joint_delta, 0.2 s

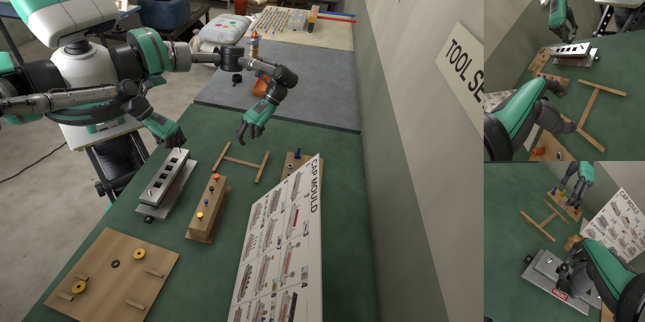R joints 119 13 -101 127 65 -64 83, 313 128 115, 0 0 -100, 75 66 0, 8, tips 17 30 107, 18 62 108, 6 45 64, -10 41 57, -22 41 52. L joints 60 77 -40 92 118 -94 -74, 436 366 135, -1 1 -100, 0 100 1, 63, tips 15 -8 125, 23 -85 126, 6 -86 126, -10 -40 66, -21 -39 59. Torso joints 233. Base. Camera 968 -104 702, -56 46 -70, 60 80 4

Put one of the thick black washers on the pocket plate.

R488448503467485495514492t500503498i500496499m500500500r500500500l501499500 L500500500501500501501499t500500500i501499500m500500500r500500499l500500500 B500500500
